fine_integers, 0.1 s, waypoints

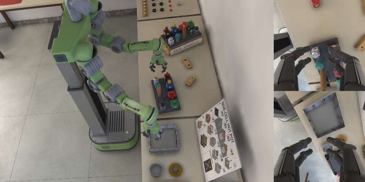R 410 -529 228, 0 0 -100, 92 -39 0, 40, tips 19 -28 146, 18 28 147, -18 28 146, -18 -28 146. L 476 35 145, -1 0 -100, 98 -18 0, 48, tips 19 32 146, 18 -32 147, -18 -32 146, -18 31 146. Base. Camera 464 -1173 1612, -8 57 -82, 99 -1 -11
41044,-52882,22812,-26137,-17342,-17,3989,1853,-2789,14640,1842,2799,14671,-1842,2758,14649,-1842,-2799,14625,47603,3539,14496,24164,20069,-114,4786,1867,3161,14630,1842,-3225,14663,-1842,-3159,14638,-1842,3139,14614,0,0,0

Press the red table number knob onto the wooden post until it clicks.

41060,-52873,22821,-26144,-17347,-11,4005,1828,-2759,14638,1842,2808,14665,-1842,2788,14655,-1842,-2721,14631,48719,12525,10496,19622,24509,17,4715,1867,3169,14628,1842,-3149,14582,-1842,-3170,14631,-1842,3148,14607,66,-69,-2
